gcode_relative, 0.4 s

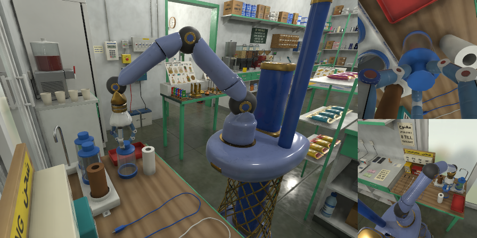R 500 -257 171, -1 1 -100, -57 82 1, 34, tips 0 -19 144, 23 11 145, -27 15 147. Base. Camera 696 449 559, -53 -77 -37, -83 56 1

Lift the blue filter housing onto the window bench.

G91 G1 X-0.2 Y-0.1 Z-8.7 A0.0 B0.0 C0.0 S19.2
M100 (thumb) 0.0 -1.1 1.1
M100 (index) -1.0 2.3 -0.4
